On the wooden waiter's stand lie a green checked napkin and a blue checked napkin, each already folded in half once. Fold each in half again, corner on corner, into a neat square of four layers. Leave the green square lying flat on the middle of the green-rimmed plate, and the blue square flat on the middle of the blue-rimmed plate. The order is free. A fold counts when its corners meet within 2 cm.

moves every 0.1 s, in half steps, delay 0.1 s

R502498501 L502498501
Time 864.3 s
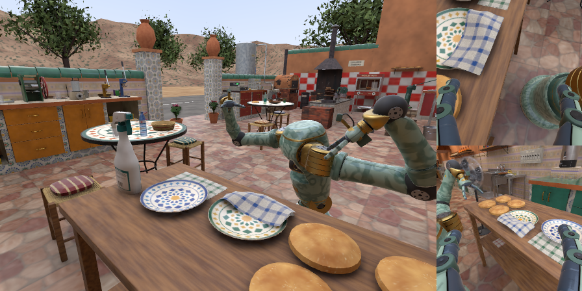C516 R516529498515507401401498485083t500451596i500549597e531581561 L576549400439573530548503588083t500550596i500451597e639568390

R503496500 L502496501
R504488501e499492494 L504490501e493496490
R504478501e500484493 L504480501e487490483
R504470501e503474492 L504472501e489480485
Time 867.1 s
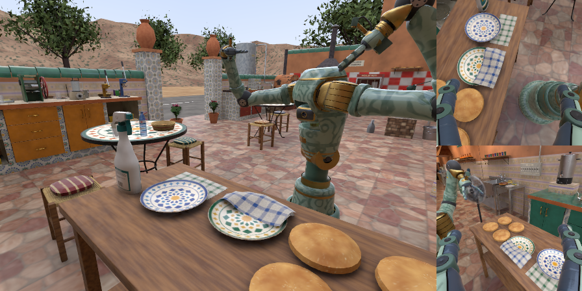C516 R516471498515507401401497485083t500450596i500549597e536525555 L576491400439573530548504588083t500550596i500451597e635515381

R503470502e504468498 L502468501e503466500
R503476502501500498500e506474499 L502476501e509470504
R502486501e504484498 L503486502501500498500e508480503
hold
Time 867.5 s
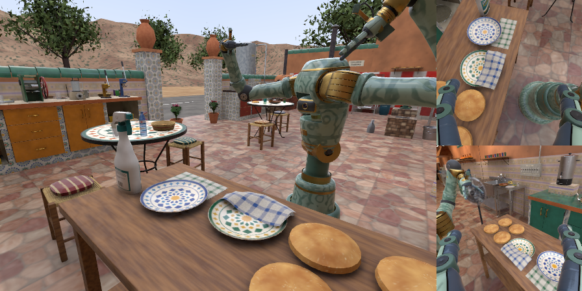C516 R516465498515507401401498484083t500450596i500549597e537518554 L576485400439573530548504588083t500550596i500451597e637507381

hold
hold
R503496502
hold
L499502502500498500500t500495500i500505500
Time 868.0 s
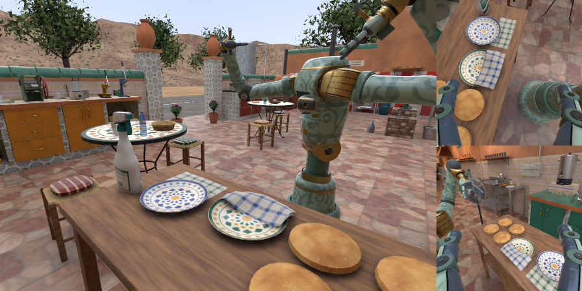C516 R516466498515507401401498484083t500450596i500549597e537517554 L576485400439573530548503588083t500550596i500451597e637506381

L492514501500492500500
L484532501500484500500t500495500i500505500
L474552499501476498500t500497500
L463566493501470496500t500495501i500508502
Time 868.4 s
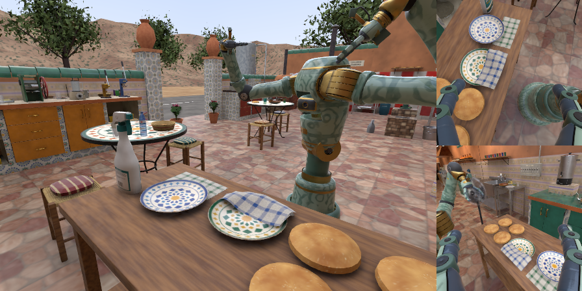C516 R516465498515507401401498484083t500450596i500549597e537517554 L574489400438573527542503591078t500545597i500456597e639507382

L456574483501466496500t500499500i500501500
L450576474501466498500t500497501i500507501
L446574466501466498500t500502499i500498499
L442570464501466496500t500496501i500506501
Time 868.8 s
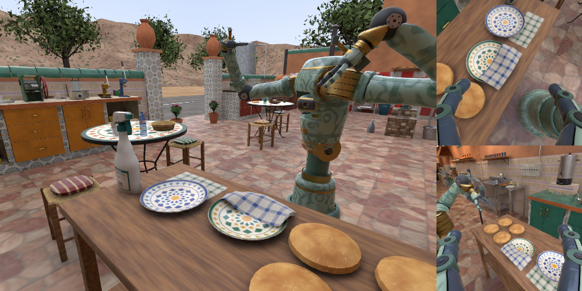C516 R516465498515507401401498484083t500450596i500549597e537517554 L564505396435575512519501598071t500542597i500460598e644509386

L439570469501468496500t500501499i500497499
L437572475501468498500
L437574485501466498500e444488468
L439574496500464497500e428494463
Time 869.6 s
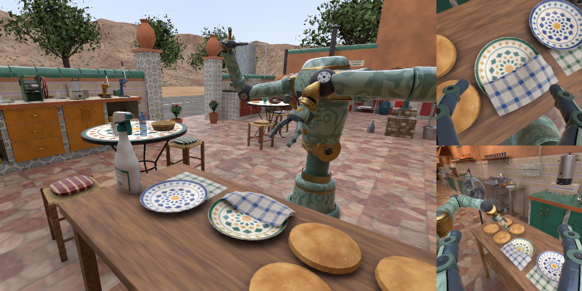C516 R516465498515507401401498484083t500450596i500549597e537517554 L537538389441579481468499595072t500542596i500459597e622503375

L484574536501466498500
L494572535501466498500
L495570528501466498500
L488566521502468497500
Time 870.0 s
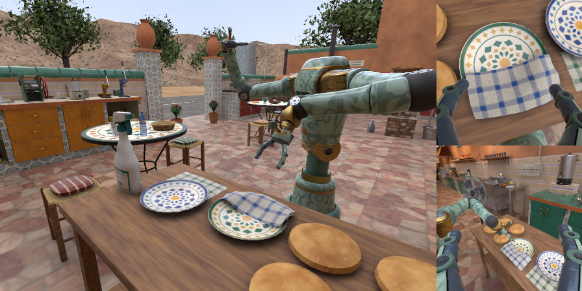C516 R516465498515507401401498484083t500450596i500549597e537517554 L533555396450580468445499584072t500542596i500459597e604506372

L482556512501472496500
L482544504500478497500
L487530501500486500500
L492518501500492500500
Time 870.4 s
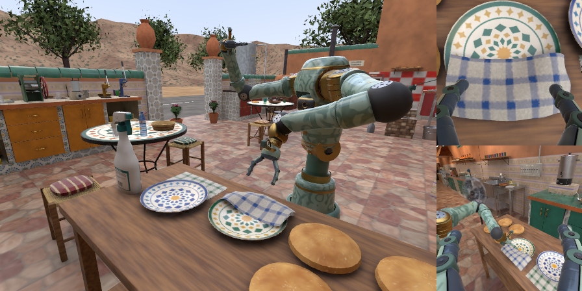C516 R516465498515507401401498484083t500450596i500549597e537517554 L529568398459581459429500570072t500542596i500459597e589512373

hold
L502500501
hold
hold
hold
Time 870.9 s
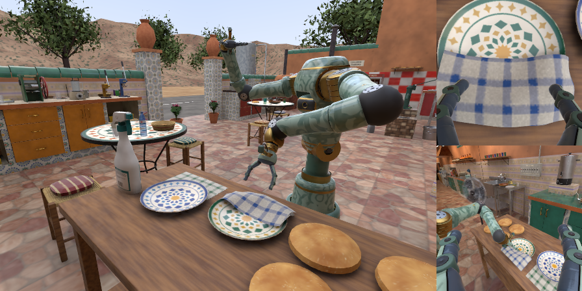C516 R516465498515507401401498484083t500450596i500549597e537517554 L528571398461582457427500568072t500542596i500459597e587513374

hold
hold
L504496501
hold
L502498501
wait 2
L498508496502498501500
L491524489
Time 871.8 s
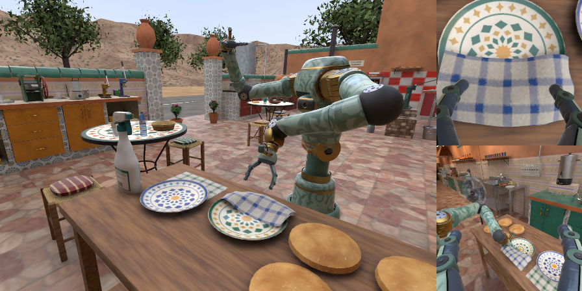C516 R516465498515507401401498484083t500450596i500549597e537517554 L528570398461582457427500568072t500542596i500459597e587513374

L484538481e481504506
L477546476502498501500e477508508
L481546482
L491542489
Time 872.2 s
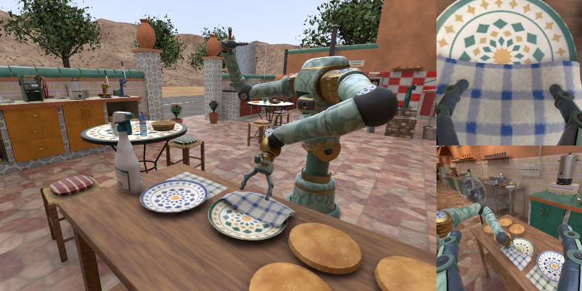C516 R516465498515507401401498484083t500450596i500549597e537517554 L525578394461582458426499567072t500542596i500459597e584515375

L496532495
L500524500
L502520501
L503518500
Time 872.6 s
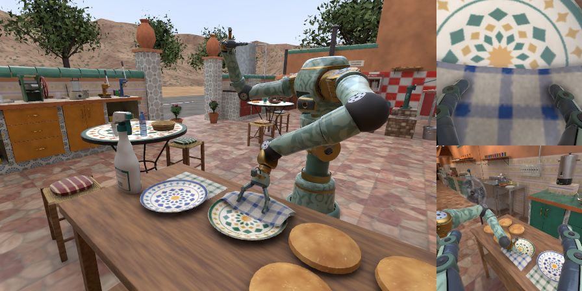C516 R516465498515507401401498484083t500450596i500549597e537517554 L523586392461582458425499567072t500542596i500459597e582518376

L502514501
L503514502
L503516502
L502514501501500496500
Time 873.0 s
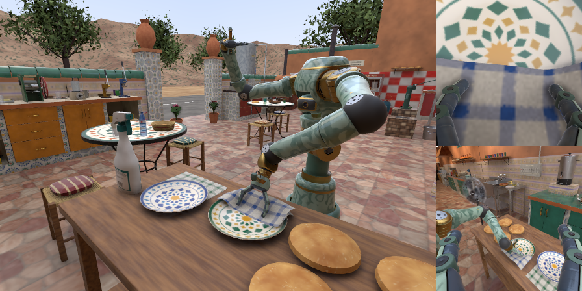C516 R516465498515507401401498484083t500450596i500549597e537517554 L523588392460581458425497566072t500542596i500458597e581519377

Lt500501501
L504514501
hold
Lt500502501
hold
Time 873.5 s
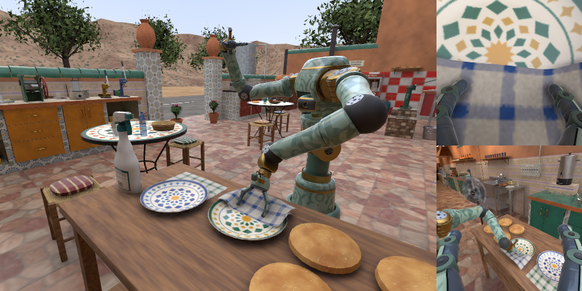C516 R516465498515507401401498484083t500450596i500549597e537517554 L523588393459582459425496566072t500541597i500458597e581519377

L503512500
L503508500501500498500t500498500i500504500
L503506500t500496500i500505500
L503506500501500496500i500506500
Lt500496500i500507501
L504506501498500499500i500508501
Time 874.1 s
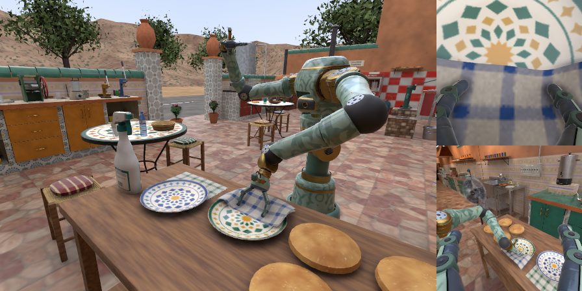C516 R516465498515507401401498484083t500450596i500549597e537517554 L523588392460582460425496566070t500540596i500459596e582519377

L503506502498500499500t500497500i500508501
Lt500502500
Li500508501
Li500508501
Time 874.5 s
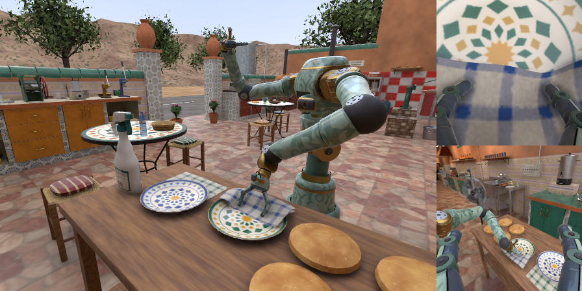C516 R516465498515507401401498484083t500450596i500549597e537517554 L523588393460582459425497566065t500537596i500462596e581519377

L502506501500502497500
Li500503501
L502506501500500497500t500495500i500509501
Lt500490500i500516500
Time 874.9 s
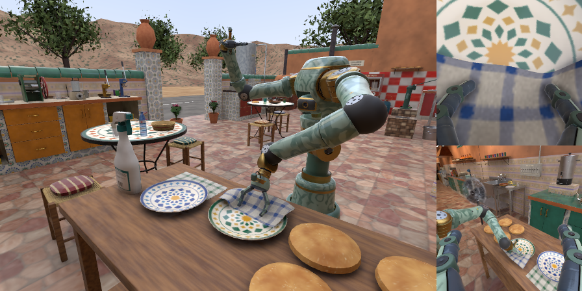C516 R516465498515507401401498484083t500450596i500549597e537517554 L523588392461582459425497566062t500538596i500465596e581519377

Lt500488500i500519499
L503506500500500497500t500488501i500518499
Lt500491500i500516499
L504506501500500500500t500492499i500512498
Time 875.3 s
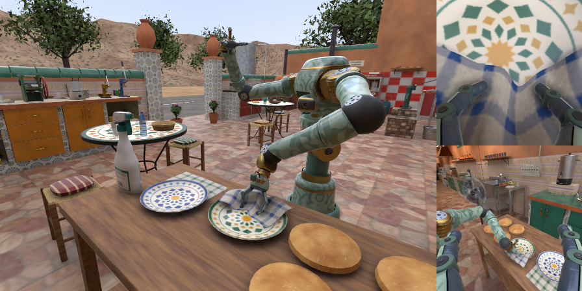C516 R516465498515507401401498484083t500450596i500549597e537517554 L523589393462582458425499566039t500528597i500479596e581519377

Lt500495499i500504499
Lt500499500i500494501
L504504498t500504500i500486502
Lt500505500i500485502
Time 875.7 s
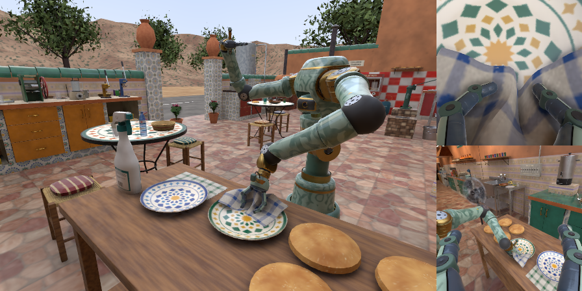C516 R516465498515507401401498484083t500450596i500549597e537517554 L523589393461582458425498566032t500526596i500484595e581519377

Li500484502
Lt500504501i500484502
Li500484502
Li500484501
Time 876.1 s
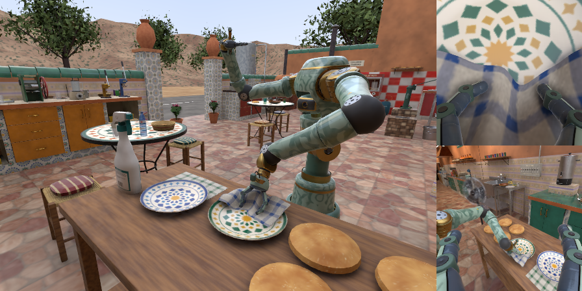C516 R516465498515507401401498484083t500450596i500549597e537517554 L523589393462582458425499566045t500531596i500475596e581519377

Li500485500
Li500486500
hold
Li500493501
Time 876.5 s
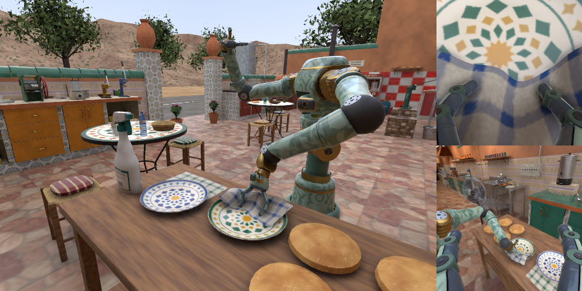C516 R516465498515507401401498484083t500450596i500549597e537517554 L523589393462582458425499566055t500531597i500466596e580519377

Lt500495500i500509501
Lt500490499i500519499
Lt500489498i500522498
Lt500491499
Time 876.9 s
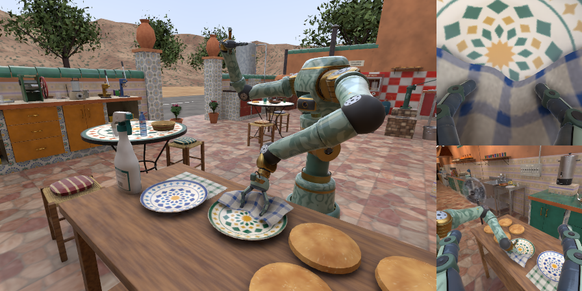C516 R516465498515507401401498484083t500450596i500549597e537517554 L523589392462582457425499566048t500527596i500468596e580519377

Lt500491498i500518497
Lt500492499i500511499
Li500506500
Lt500500501i500495502
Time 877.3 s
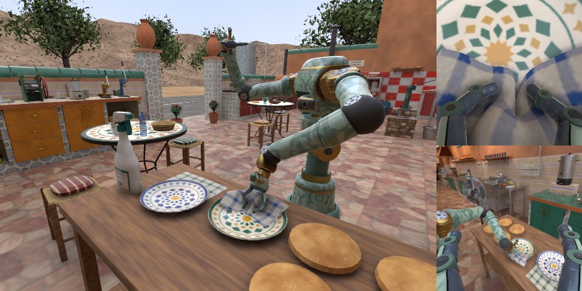C516 R516465498515507401401498484083t500450596i500549597e537517554 L523589393461582458425499566022t500519595i500486594e581519377

Lt500500501i500495502
Lt500500501
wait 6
L503498500500500500500
hold
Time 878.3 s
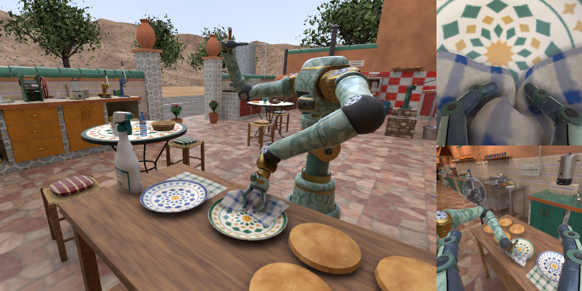C516 R516465498515507401401498484083t500450596i500549597e537517554 L523589393461582458425499566022t500518596i500485595e581519377

hold
L502500501
hold
L503498500
hold
Li500499501
hold
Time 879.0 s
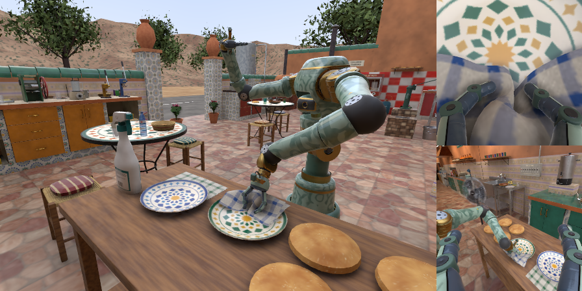C516 R516465498515507401401498484083t500450596i500549597e537517554 L523588392461582458425499566024t500519596i500483596e581519377

L502500501t500501501i500498501
L502502501500500497500t500508502i500490502
L503504500t500519501i500480501
Lt500523500i500476501
Lt500522498i500476499
L503506500t500516497i500478498
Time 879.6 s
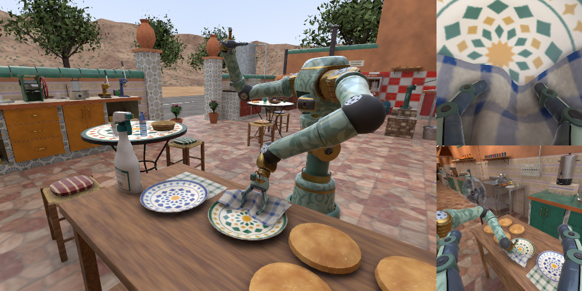C516 R516465498515507401401498484083t500450596i500549597e537517554 L523588393462582458425500566049t500533598i500473597e581519377

Lt500511497i500481497
L501506498i500484496
L500506497500500500500t500509497i500487496
L500504497t500508497
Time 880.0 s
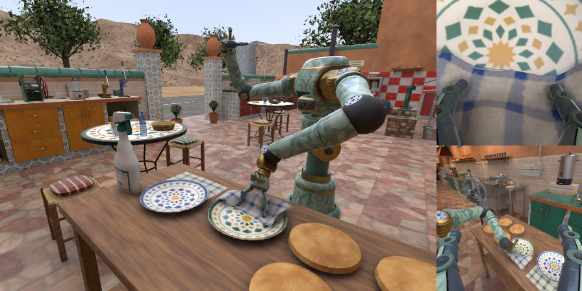C516 R516465498515507401401498484083t500450596i500549597e537517554 L523588392462582458425499566077t500543596i500455597e581519377

L500504497i500497498
L498504496t500503500i500499500
Lt500492502i500512504
L500502497t500485503i500520505
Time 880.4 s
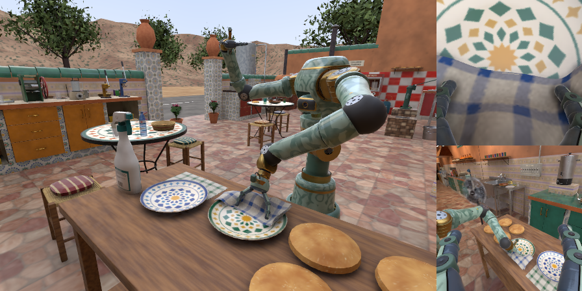C516 R516465498515507401401498484083t500450596i500549597e537517554 L523589391462582458425499566083t500547595i500449594e581519377

L498502496t500484502i500523505
L499504494
L501506496t500492501
L499506494t500497500i500511501
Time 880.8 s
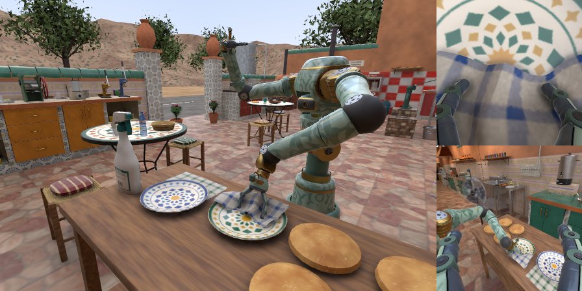C516 R516465498515507401401498484083t500450596i500549597e537517554 L522588391462582457425500566062t500533597i500460598e581519377

Lt500501500i500507501
L499508494i500504500
L497506493t500505499i500498499
L497506493t500504499
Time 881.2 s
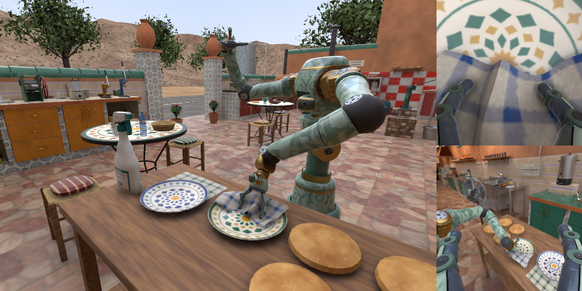C516 R516465498515507401401498484083t500450596i500549597e537517554 L522588390463582457425500566058t500531597i500463598e581519377

L497506493t500502500i500499500
L499506494i500501500
hold
Lt500499500
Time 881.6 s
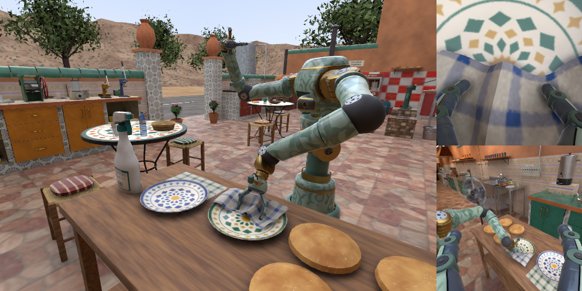C516 R516465498515507401401498484083t500450596i500549597e537517554 L521589389462582457425500566064t500535596i500460596e581519377

L502504497
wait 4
L502504497t500499500i500502501
L501506496t500503501i500499501
L500506493t500510501i500494501
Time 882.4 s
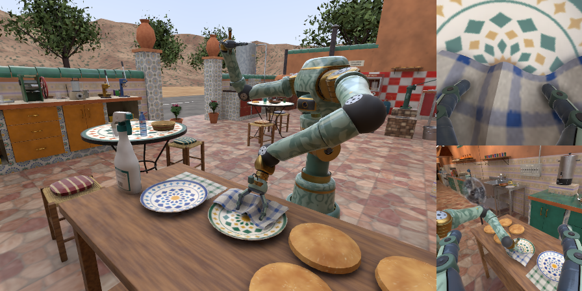C516 R516465498515507401401498484083t500450596i500549597e537517554 L521589389462582457425500566064t500535596i500460596e581519377

L500506490t500513501i500491501
L499506487t500513499i500492500
L499506487500500500500t500510498i500494500
L498506486t500506498
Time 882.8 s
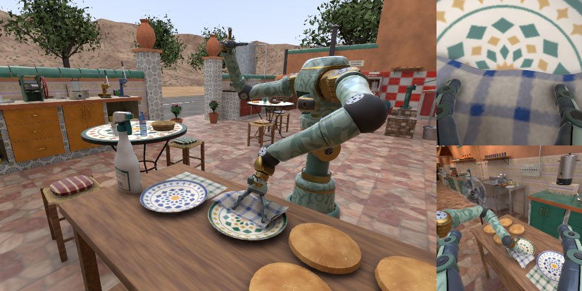C516 R516465498515507401401498484083t500450596i500549597e537517554 L520589387462582457425500566083t500548597i500452597e581518377

L497506483
L498506482t500503498i500498499
L497506480
L497506480
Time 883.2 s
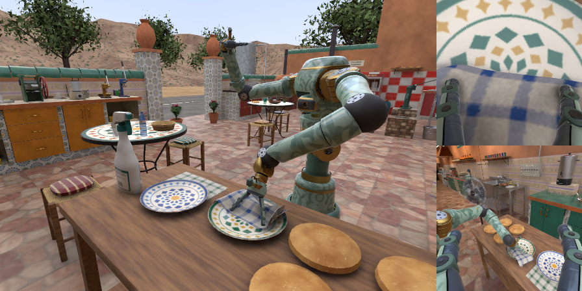C516 R516465499515507401401498484083t500450596i500549597e537517554 L519589384462582457425500566083t500552596i500450597e581518377

L496506482t500501499i500500499
L494504484
L494504488t500499500
L494504488t500499501
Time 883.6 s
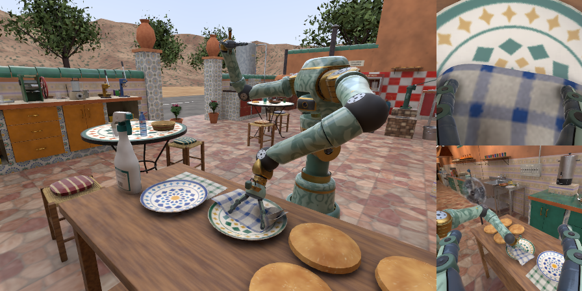C516 R516465498515507401401498484083t500450596i500549597e537517554 L518589381462582457425500566083t500552595i500450596e582518376

L494504488t500499501
L494504491t500498501i500500501
L496504492t500498501
L497504493t500498501
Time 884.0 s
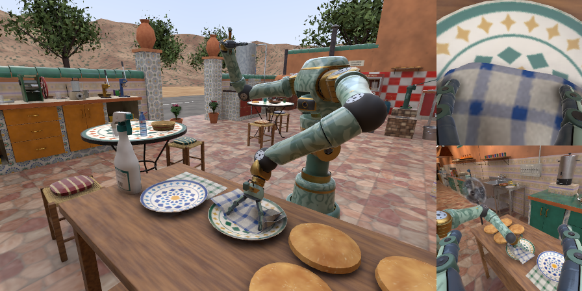C516 R516465499515507401401498484083t500450596i500549597e537517554 L516589379462582457425500566083t500551596i500451597e581518377

L499506492
hold
hold
L502500497t500499501i500499499
L503494495
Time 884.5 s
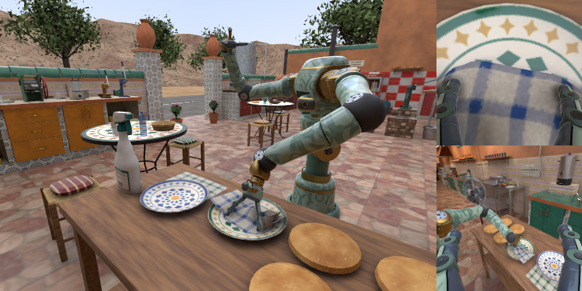C516 R516465499515507401401498484083t500450596i500549597e537517554 L516589379462582457425500566083t500550596i500451597e581518377

L505486493
L506476495
L510470497t500500499
L510466500
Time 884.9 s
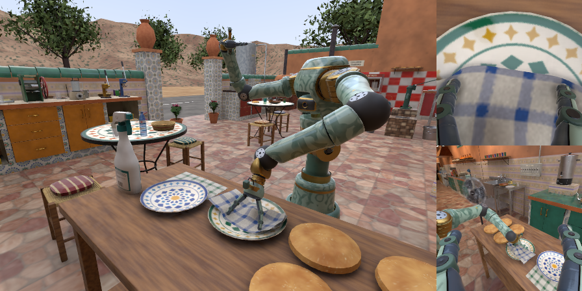C516 R516465498515507401401498484083t500450596i500549597e537517554 L516586378462582457425500566083t500549597i500451597e583517376

L511464505t500501499i500500501
L511464508
L509466511i500501500
L507472515i500501500
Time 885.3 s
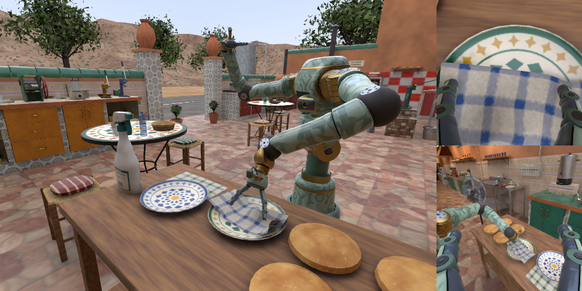C516 R516465498515507401401498484083t500450596i500549597e537517554 L518579378462582457425499566083t500550596i500450597e586514374

L505482511
hold
hold
hold
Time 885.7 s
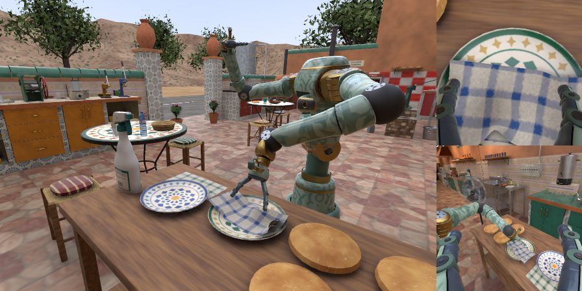C516 R516465498515507401401498484083t500450596i500549597e537517554 L519575380462582457425500566083t500550596i500451597e587513374

L519504508493504493500
L536508516485506487500
L548512519481508482500
L552516520479510478500
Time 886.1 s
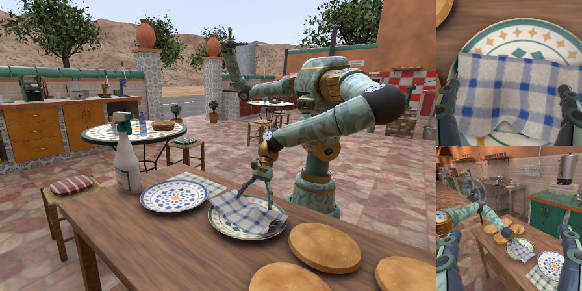C516 R516465498515507401401498484083t500450596i500549597e537517554 L524576382466581453427509568083t500550596i500451597e588513374

L540522516483506483500
L525528510491504491500
L512524504495502497500
L504520501
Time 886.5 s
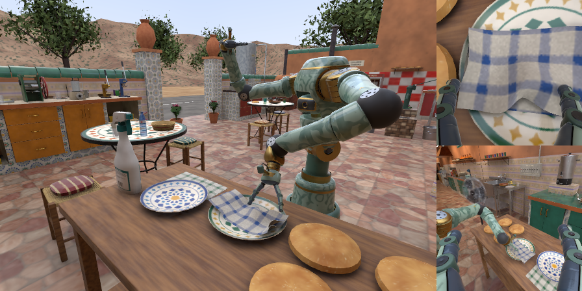C516 R516465498515507401401498484083t500450596i500549597e537517554 L531582385472580446432524570083t500550596i500451597e587515374

L502516501500500500500
L502514501e488500503
L500510503
L499506504
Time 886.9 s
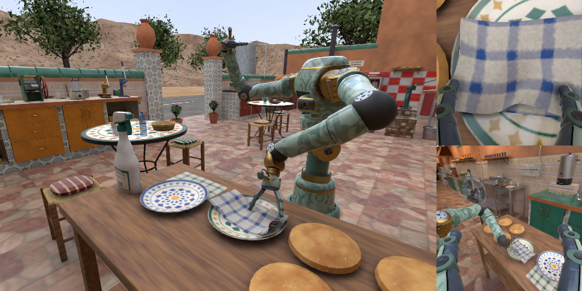C516 R516465498515507401401498484083t500450596i500549597e537517554 L531585385473579446432524570083t500550596i500451597e585516375

L499504504
L497502505
L494502508t500501500
L493502507
